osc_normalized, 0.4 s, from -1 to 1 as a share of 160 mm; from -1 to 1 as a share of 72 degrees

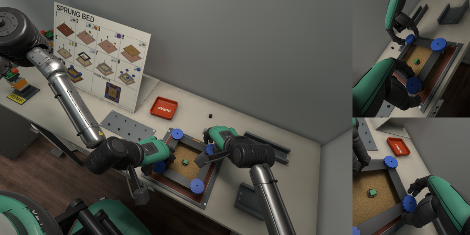R 535 -155 56, 0 0 -100, 62 78 0, 49, tips 15 15 124, 24 78 125, 7 79 125, -10 40 66, -21 39 58. L 382 -64 55, 0 0 -100, -97 24 0, 49, tips 15 -14 124, 23 -78 125, 6 -78 125, -10 -40 64, -21 -39 58. Base. Camera 257 -211 603, 45 34 -83, 65 -76 4

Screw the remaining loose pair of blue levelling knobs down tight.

[0.002, 0.000, 0.004, -0.001, 0.000, 0.306, -0.02, 0.000, 0.000, 0.000, 0.000, 0.000, 0.000, 0.000, 0.000, 0.000, 0.000, 0.000, 0.000, -0.006, 0.002, -0.001, 0.006, -0.005, 0.001, 0.004, -0.007, 0.463, -0.03, 0.000, 0.000, 0.000, 0.000, 0.000, 0.000, 0.000, 0.000, 0.000, 0.000, 0.001, 0.009, 0.000, 0.000, 0.000, 0.000, 0.000, 0.000]
